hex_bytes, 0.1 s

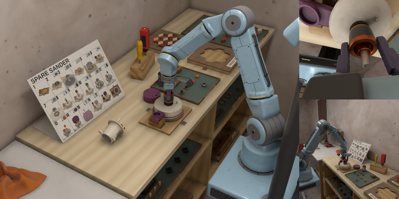R 73 1010 1386, 0 100 0, 4 0 100, 44. Base. Camera 1948, -1 60 80, 100 1 0

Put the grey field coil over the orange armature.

80180081380080080084B800800800
